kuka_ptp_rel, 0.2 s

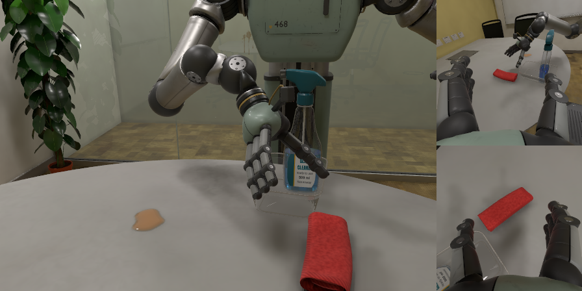R joints 34 22 -31 105 -63 -46 149, 622 -14 122, 56 49 -66, 73 -67 13, 126, tips 0 -75 145, 23 74 147, 0 74 147, -23 74 147. L joints -12 53 32 114 -64 36 125, 474 297 282, 44 -89 -15, -89 -40 -24, 126, tips 0 76 145, 23 -74 147, 0 -74 147, -23 -74 147. Torso joints 673. Camera 1219 -26 392, -92 -18 -34, -18 98 -3

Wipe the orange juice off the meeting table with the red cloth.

R: PTP_REL {A1 2.48, A2 -4.22, A3 -3.68, A4 -6.81, A5 3.66, A6 -2.89, A7 -3.97}
L: PTP_REL {A1 -0.01, A2 -0.03, A3 0.04, A4 0.12, A5 0.00, A6 -0.06, A7 0.06}
